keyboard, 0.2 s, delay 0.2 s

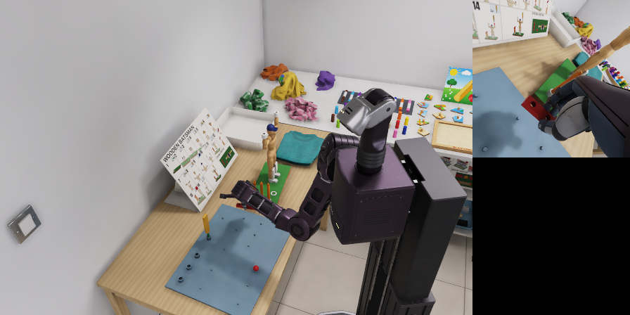R -55 1228 1182, -1 100 0, 21 0 98, 11, tips 13 27 104, 19 50 105, 4 50 105, -8 35 48, -18 34 43. Base. Camera 1335, -5 63 77, 100 8 0

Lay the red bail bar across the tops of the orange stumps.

> d23 r22 w26 e2 x11
